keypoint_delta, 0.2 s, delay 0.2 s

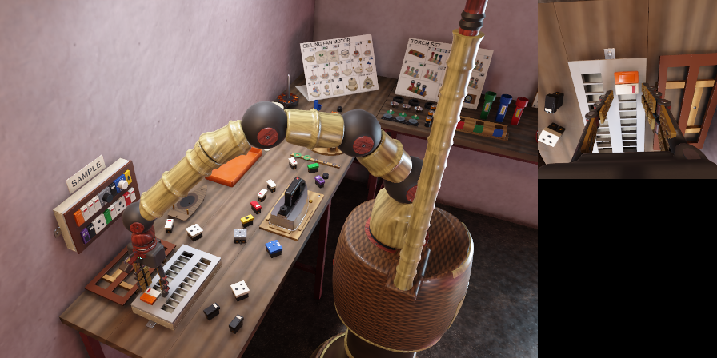R -340 1060 868, -1 100 0, -90 -1 43, 58. Base. Camera 1122, 0 61 80, 100 0 0

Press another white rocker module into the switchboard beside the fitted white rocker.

R501473523504500512496501491 B500500500
